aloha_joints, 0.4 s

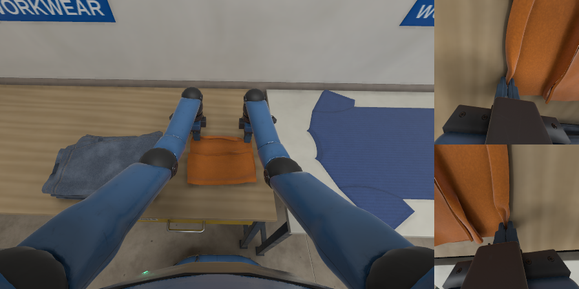R joints -8 42 52 1 -100 -81, 645 -137 816, -9 0 -100, 100 -3 -9, 6. L joints -12 47 43 1 -95 -80, 657 92 815, -8 0 -100, -100 3 8, 5. Torso joints 630. Base. Head 0 55. Camera 101 0 1545, 58 0 -82, 0 -100 0
[-0.203, 0.821, 0.752, 0.020, -1.650, -1.394, 0.06, -0.132, 0.738, 0.910, 0.015, -1.738, -1.410, 0.07, 0.630, 0.000, 0.000, 0.000, 0.000, 0.958]

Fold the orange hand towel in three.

[-0.208, 0.782, 0.849, 0.005, -1.661, -1.390, 0.06, -0.133, 0.691, 1.023, 0.005, -1.730, -1.411, 0.05, 0.629, 0.000, 0.000, 0.000, 0.002, 0.959]
